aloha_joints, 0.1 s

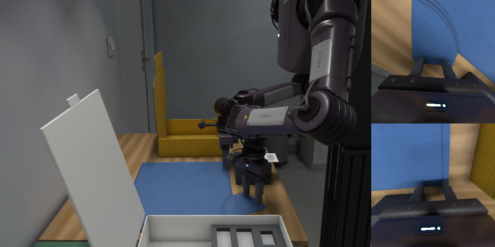R joints -22 10 -23 109 0 -85 25, 299 -116 21, 0 0 -100, -1 -100 0, 47. L joints 14 45 -64 112 -68 -56 165, 235 143 20, 0 0 -100, 54 -84 0, 46. Torso joints 843. Base. Camera 378 1123 554, 5 -95 -29, -100 -4 -3
[0.250, 0.784, -1.122, 1.963, -1.188, -0.981, 2.887, 0.42, -0.391, 0.174, -0.406, 1.910, 0.008, -1.481, 0.440, 0.43, 0.843, 0.000, 0.000, 0.000]

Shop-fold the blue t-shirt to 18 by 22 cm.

[0.248, 0.785, -1.126, 1.957, -1.170, -0.980, 2.872, 0.42, -0.389, 0.173, -0.407, 1.902, 0.008, -1.475, 0.441, 0.43, 0.843, 0.000, 0.000, 0.000]
